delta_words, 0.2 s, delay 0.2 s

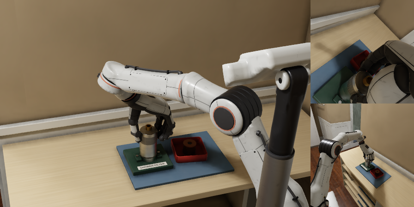R 3 971 1410, -1 100 0, 84 0 55, 49, tips 21 32 176, 30 103 178, 6 102 177, -18 97 173, -39 100 155. Base. Camera 1095, 1 52 86, 100 -3 0

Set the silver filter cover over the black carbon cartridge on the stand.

R right 2 down 1 away 1 cw 27 tipright 1 close 15t503532491i499480495m501488496l500500500 B500500500
